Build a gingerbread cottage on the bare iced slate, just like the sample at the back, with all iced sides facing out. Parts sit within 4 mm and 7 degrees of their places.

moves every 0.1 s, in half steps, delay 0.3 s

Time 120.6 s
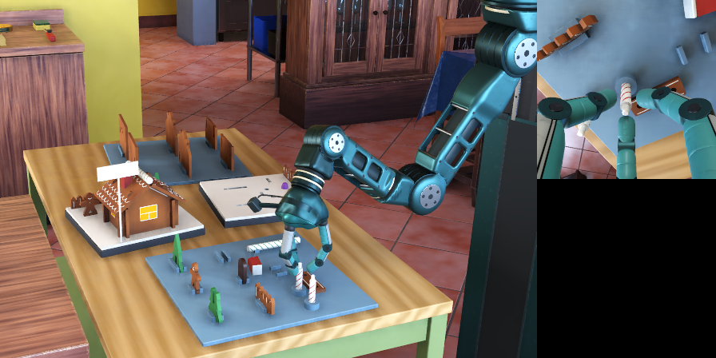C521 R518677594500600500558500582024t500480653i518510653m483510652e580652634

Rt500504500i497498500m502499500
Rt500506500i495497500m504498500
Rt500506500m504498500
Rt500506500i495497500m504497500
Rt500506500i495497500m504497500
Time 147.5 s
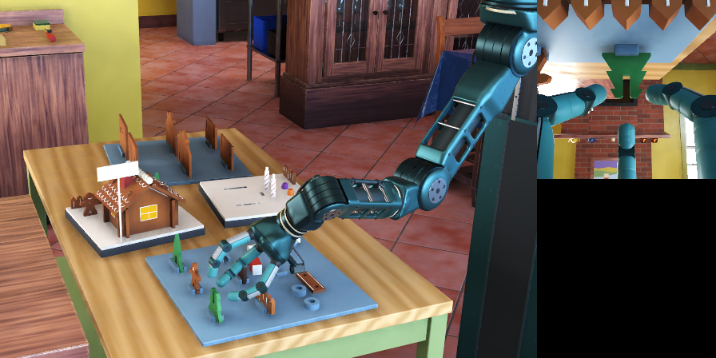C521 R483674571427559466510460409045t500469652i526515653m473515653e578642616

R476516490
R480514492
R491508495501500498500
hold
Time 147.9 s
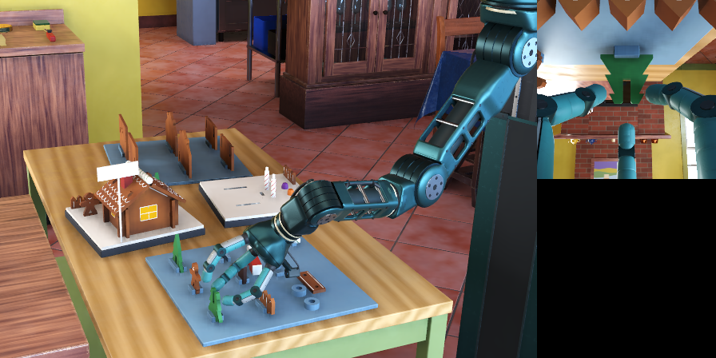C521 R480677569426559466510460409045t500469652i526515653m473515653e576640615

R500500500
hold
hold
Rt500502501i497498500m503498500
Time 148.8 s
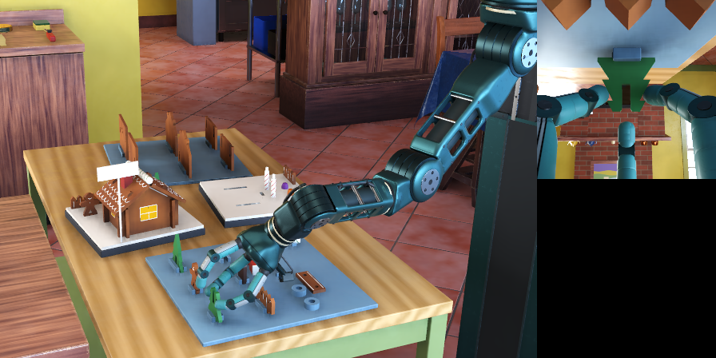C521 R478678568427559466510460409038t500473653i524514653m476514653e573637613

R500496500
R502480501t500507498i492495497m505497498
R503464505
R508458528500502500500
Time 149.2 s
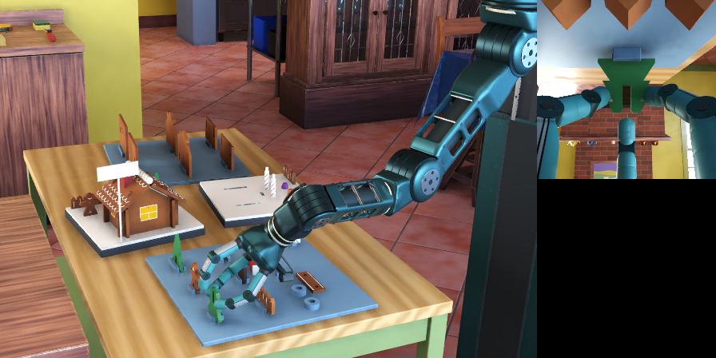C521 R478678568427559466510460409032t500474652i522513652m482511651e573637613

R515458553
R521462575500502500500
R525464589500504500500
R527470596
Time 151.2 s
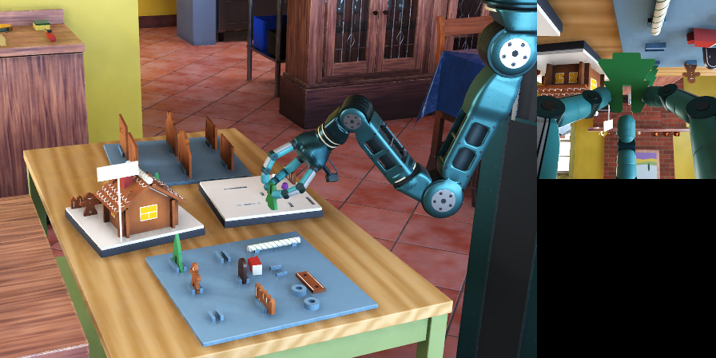C521 R504660658425559470504459409029t500475653i523513652m485508650e597662655

R527522596500504500500
R526528592
R525532581502504501500
R519530560
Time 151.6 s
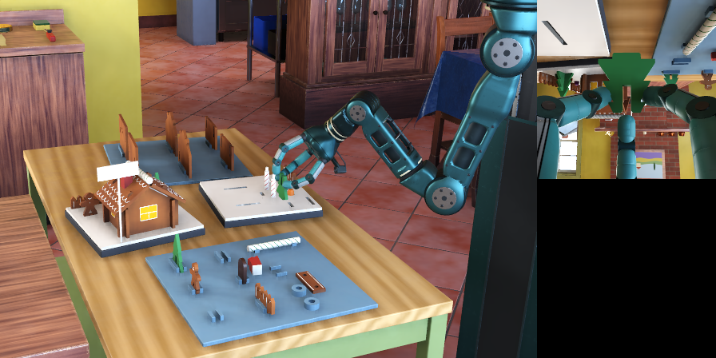C521 R511663679424559471503459409029t500475653i523513652m485508650e602664662

R511526539
R505514518i491496497
Ri491496497
R500500500i491497497
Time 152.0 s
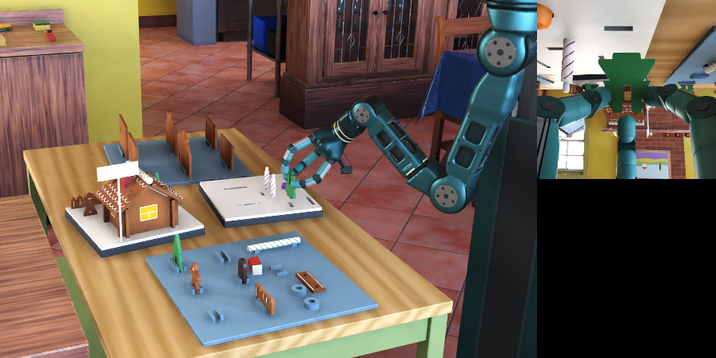C521 R515669695423558473501460409029t500475653i523513652m485508650e607664665

R500500500500502500500i491497497
Ri491497497
Ri491497497
Ri491497497
R506504500502500507500i491497497
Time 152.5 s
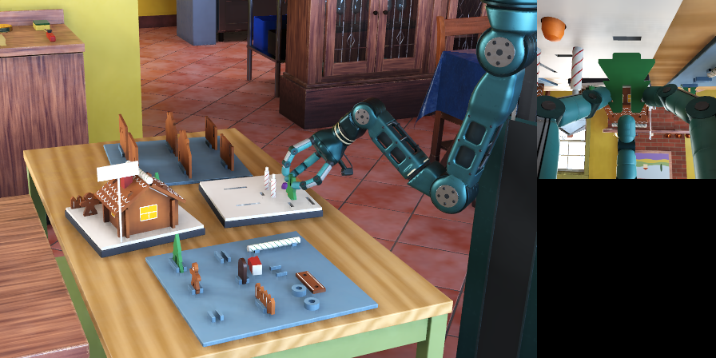C521 R516670697423558474501460408029t500475653i522513652m485508650e607665665

R513510500504498516500i491497497
R515512498504498522500i491497497
R513512498505500525500i491497497
R508512500503500524500i491497497
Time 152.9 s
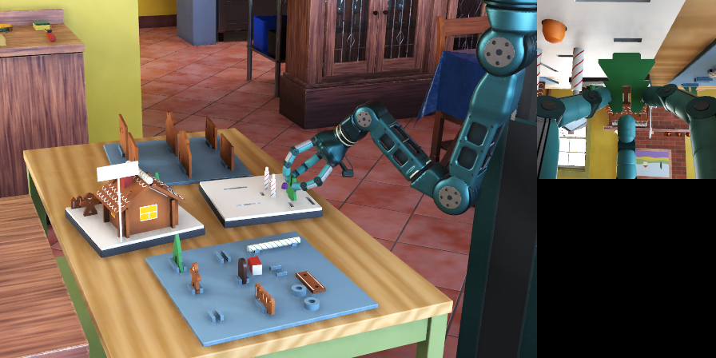C521 R516671697421556474502461408029t500475653i522513652m485508650e609665664

R504512499502500520500i491497497
R502510501i491497497
R500506500501500504500i491497497
R502504501i491497497
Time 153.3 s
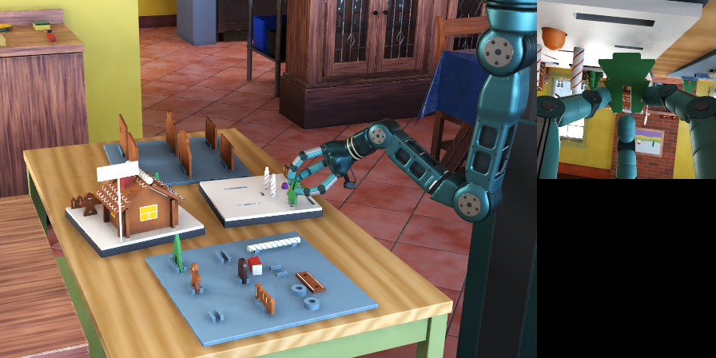C521 R519673696413542475510464407029t500475653i522513652m485508650e619667658

R504502501i491497497
R506502502i491497497
R506502500i491497497
R503500497499500496500i491497497
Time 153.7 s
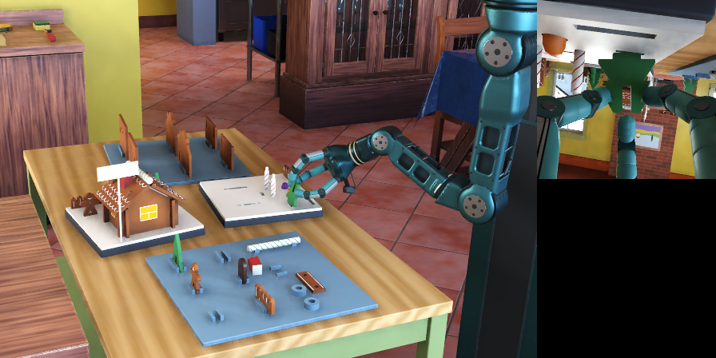C521 R519675696412540475511465407029t500475653i522513652m485508650e622667656

R500500494499502491500i491497497
R491500495499502483500i491497497
R484500499498502474500i491497497
R479502500495500467500t500504499i493498498m498501501
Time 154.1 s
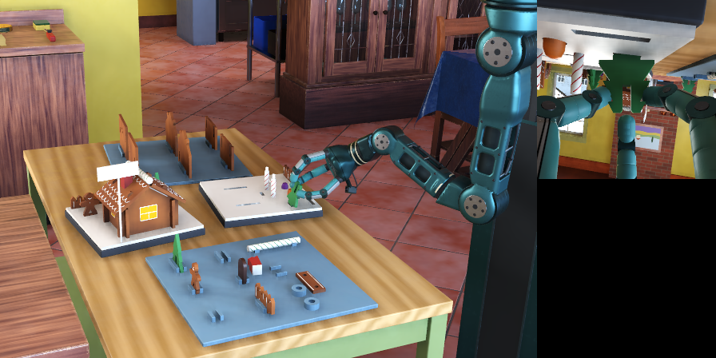C521 R520675696412541475510465407029t500475653i522513652m485508650e622667656

R480504502495500469500i494499498m497502501
R487504502498500480500i494499498
R496504501i494499498
R500502500i493499498
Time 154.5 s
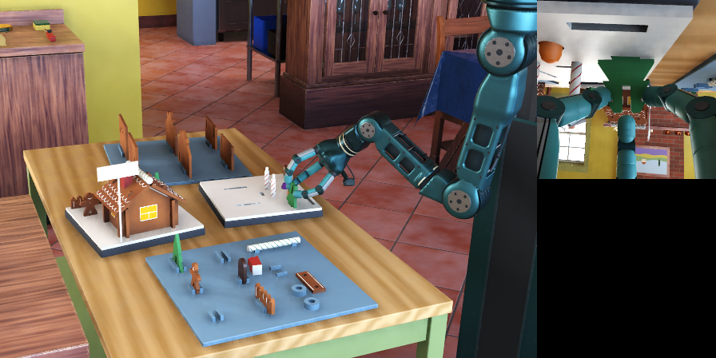C521 R516676696422557475501461408030t500474653i522513652m485509650e613666661

Ri493499498
Ri493499498
Ri493498498
Rt500504499i495499499m501500500
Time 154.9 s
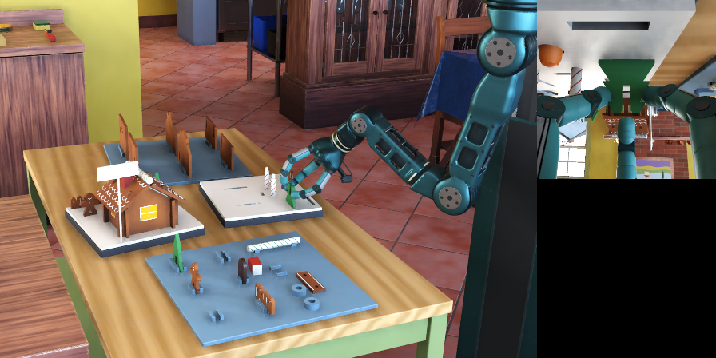C521 R516676696425561475499461408031t500474653i522513652m483510651e608665664

Rt500501500i498500500
Rt500499500i501500500m499500500
Rt500498500i501501500m498501500
Rt500498500i502501500m497502500
Rt500497500i502501500m497502500
Rt500495500i504502500m495503501
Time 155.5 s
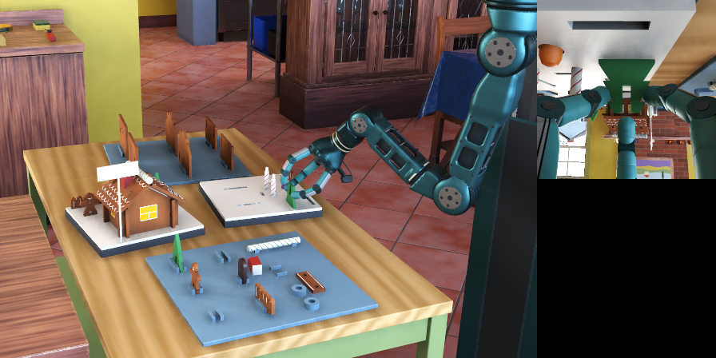C521 R516676696425561475499461408032t500473653i523513653m483510651e608665664

Rt500496499i504502499m495503501
Rt500498499m495503501
Rt500500499i501500500m496502501
Rt500501500i499500500
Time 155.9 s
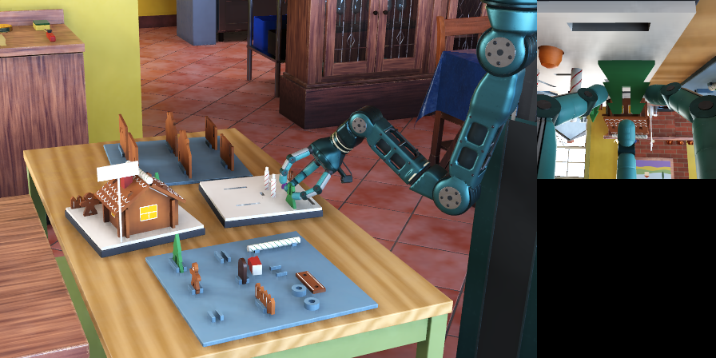C521 R516677696425561475499461408041t500469653i526515653m478512651e609665664

hold
hold
R515488505t500494500i505503500m493504500
R533474508t500488500i510506500m489507500
R539462489t500483500i514508500m485509500
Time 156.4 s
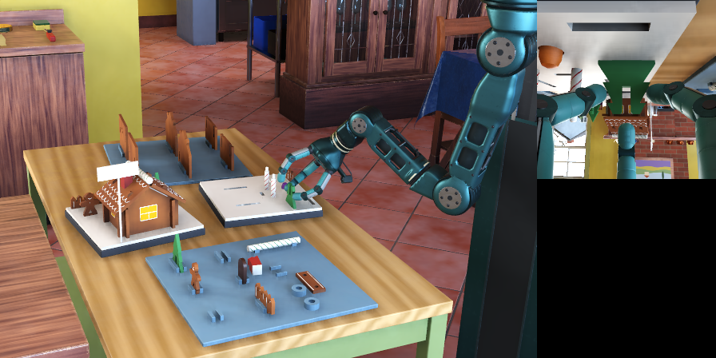C521 R516677696425561475499461408045t500469652i527516652m474515652e609665664

R535456463t500482500i516509500m484509500
R525458432500498500500t500482500i516509500m484509500
R515466410t500488500i512507500m488507500
R506478399498496499500
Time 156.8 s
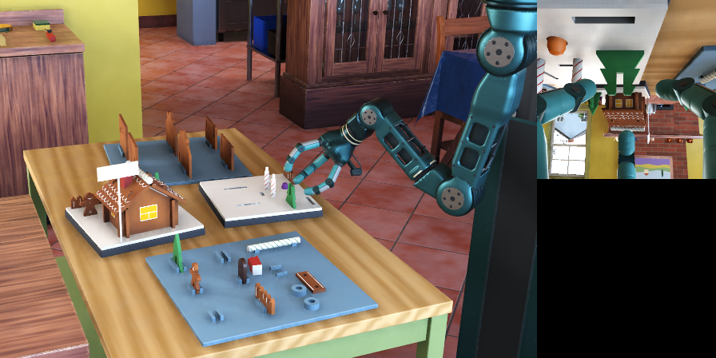C521 R522670695425561475499461408071t500455653i538522652m462522652e610665664

R500488398498496501500
R496496396498496501500
R492498397
R489502398500496500500
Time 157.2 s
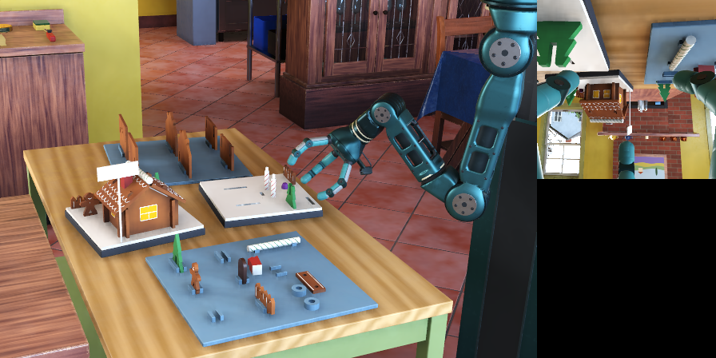C521 R525664675425561474500461408102t500441653i551529652m449530652e614666659

R488506398500494500500
R485510399
R483512399498496501500
R481512400498496501500
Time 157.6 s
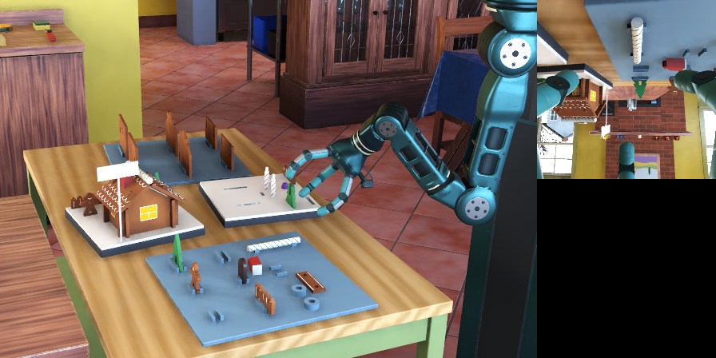C521 R523664653425561472502461408103t500440653i552530652m448530652e615666655

R481512400499496502500
R479516399500496500500
R478518401498496499500
R476518403498496501500
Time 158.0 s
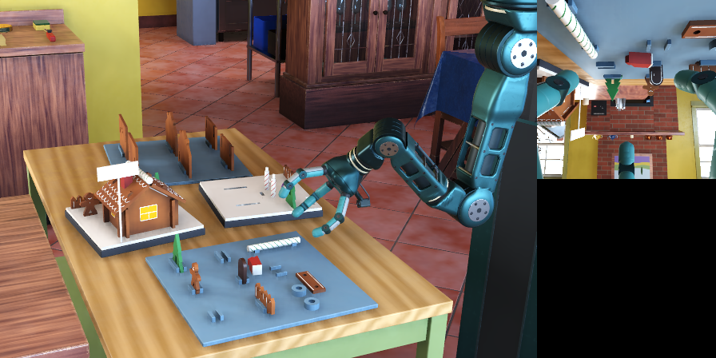C521 R519666630426560470505460408103t500440653i552530652m448530652e612666651

R476518403499496502500
R473520404500496500500
R471522405
R469524409500496500500
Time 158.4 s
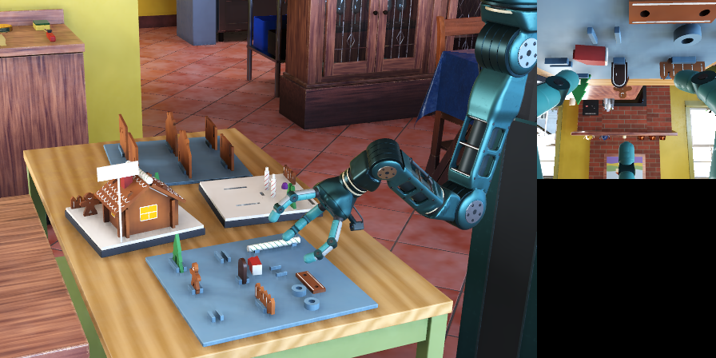C521 R514670608426559468507460409103t500440653i552530652m448530652e605664643

R471524418
R475518438
R481512459
R491506481
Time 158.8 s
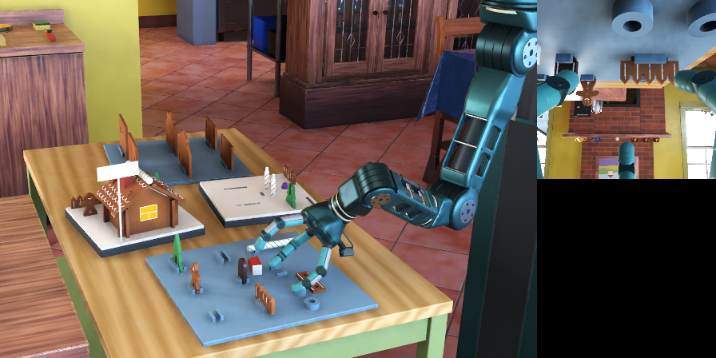C521 R507675588426559467509460409103t500440653i552530652m448530652e598660632

R497502495
hold
hold
R490508497
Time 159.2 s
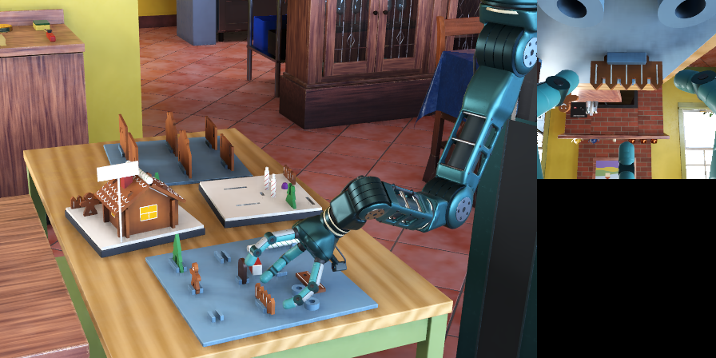C521 R504678580427559467509460409103t500440653i552530652m448530652e594656626

R480516492498500499500
R478518491
R483514493
R491508495
hold
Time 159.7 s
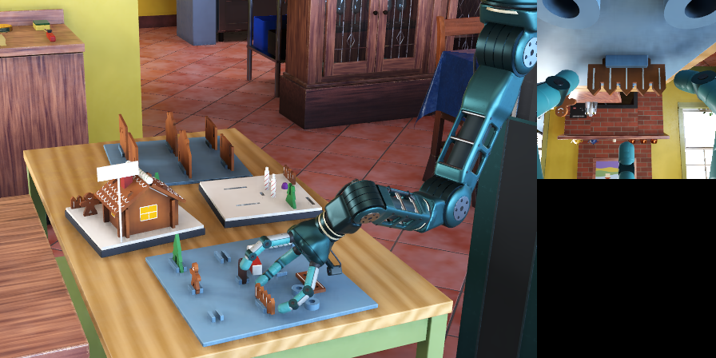C521 R501680579427559466509459409103t500440653i552530652m448530652e592655626

hold
Rt500504500i497498500m503498500
Rt500510500i493496500m508496500
Rt500512500i489494500m511494500
Ri491495500m509495500
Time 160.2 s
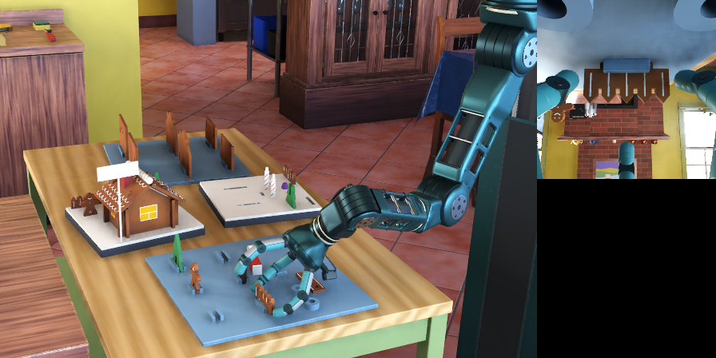C521 R499682578427559466509459409103t500440653i552530652m448530652e591654625

Rt500499500i499500500m505497500
Rt500501500i497499500m501499500
Rt500506499i493496499m505497499
Rt500510499i489494499m508495499
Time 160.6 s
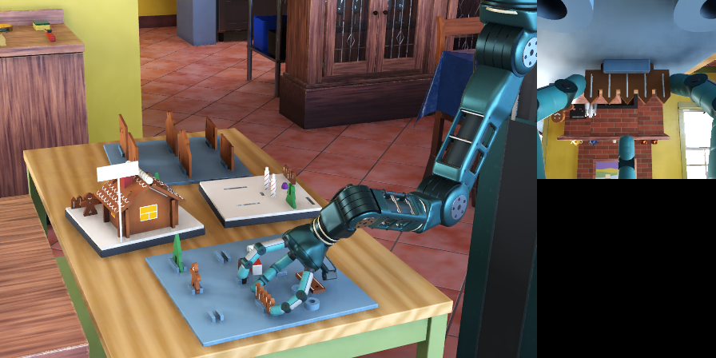C521 R499682578427559466509459409084t500449653i545526653m458524652e591654625

hold
Rt500510499i488493499m507496499
hold
hold
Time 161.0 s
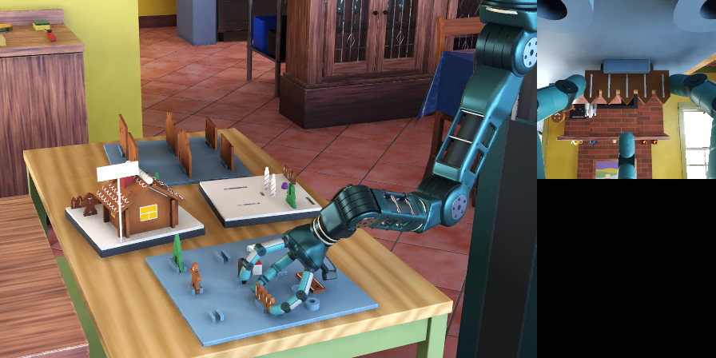C521 R499682578427559466509459409079t500450653i544526652m464521651e591654625

hold
hold
R499480502
R501460509
R506454533
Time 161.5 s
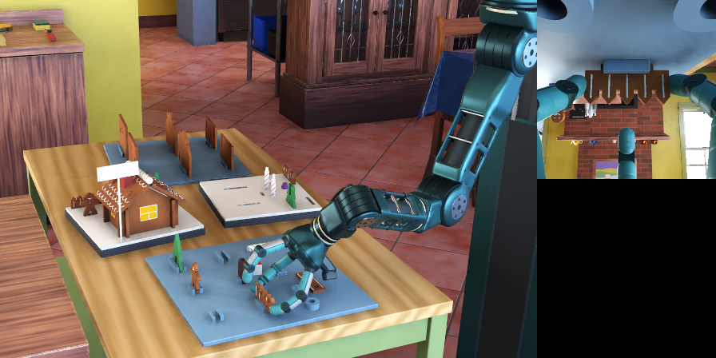C521 R499682578427559466509459409075t500450653i544526652m469518651e591654625

R512460562500502500500
R518464585
R521464596500504500500
R521468601
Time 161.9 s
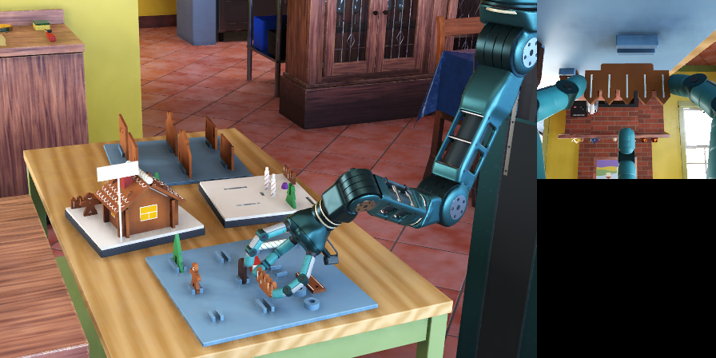C521 R500674583427559466509459409075t500450653i544526652m469518651e591655626

R521474603
R520476605499502502500
R520478605499504502500
R520482605
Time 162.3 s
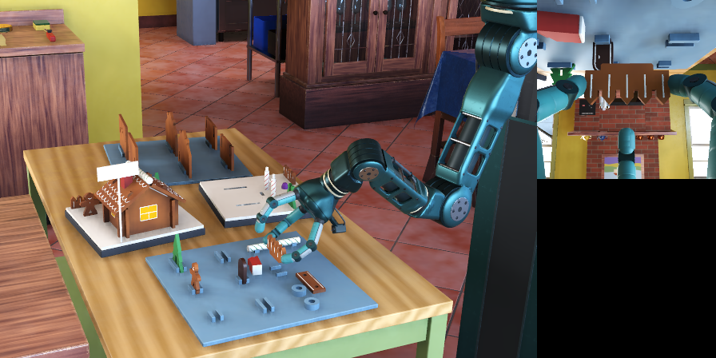C521 R505666604426559467507459409075t500450653i544526652m469518651e595660636

R521484603502502501500
R523486603
R522490605500504500500i489493499m499500501
R521492607
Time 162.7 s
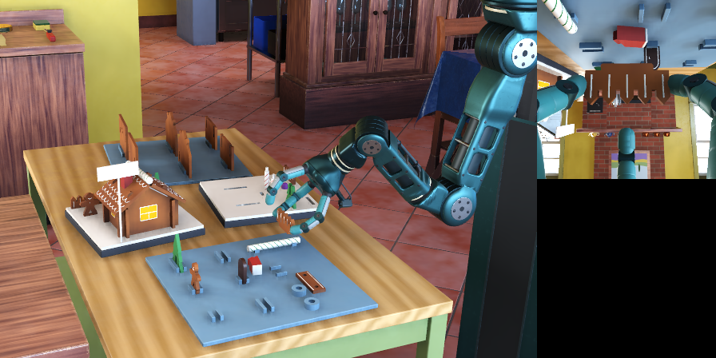C521 R510662628425558468506459409075t500450653i544526652m469518651e601663646

R522494605
R522498605500502500500
R520502605500504500500t500509499i489493499
R522506605i490493499
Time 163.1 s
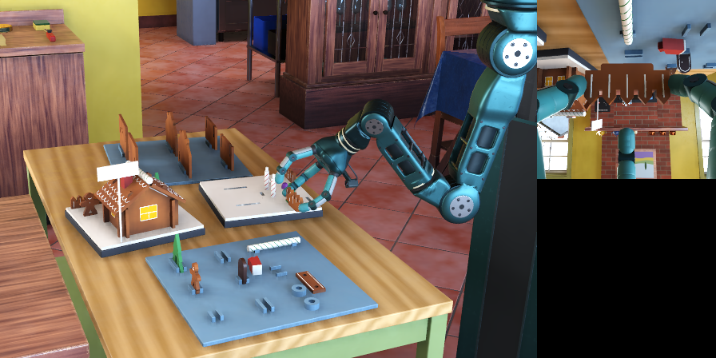C521 R515660651425559469505459409075t500450653i544526652m468518652e606665653

R522512605502504499500t500508499i490493499m499500500
R520520605i490493499
R519526602500504500500
R519538594
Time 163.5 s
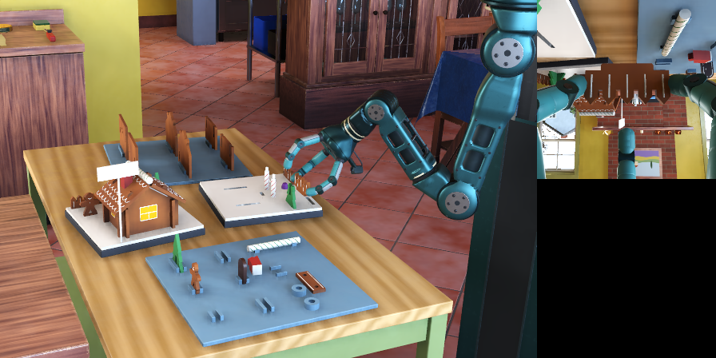C521 R520660674425559470504459409075t500450653i544526652m468518652e609665659

R518546583502504501500t500509499i489493499
R513544559502504501500
R508536536i489492499m501499500
R504522516
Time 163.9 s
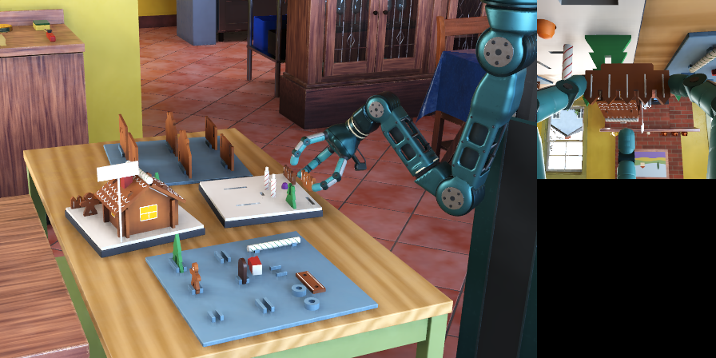C521 R524668696424559472502459409076t500450653i544526652m468519652e611665664

hold
hold
R500498500500502500500i489493499m499500500
Rt500508499i490493499
